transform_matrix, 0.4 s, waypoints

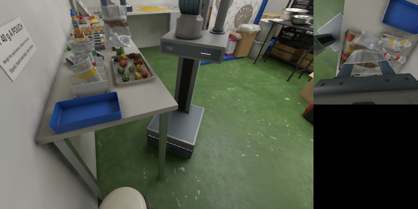R 407 -217 1134, -1 -1 -100, 90 -43 -1, 63. Base. Camera 938 191 1236, -69 -30 -66, -40 92 0
matrix: 0.435 0.900 -0.011 0.407 0.900 -0.435 -0.007 -0.217 -0.011 -0.007 -1.000 1.134; gripper: 0.063
base: 0.000 0.000 0.000

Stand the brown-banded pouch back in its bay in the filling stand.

matrix: 0.412 0.910 -0.057 0.402 0.911 -0.413 -0.013 -0.227 -0.036 -0.047 -0.998 1.122; gripper: 0.064
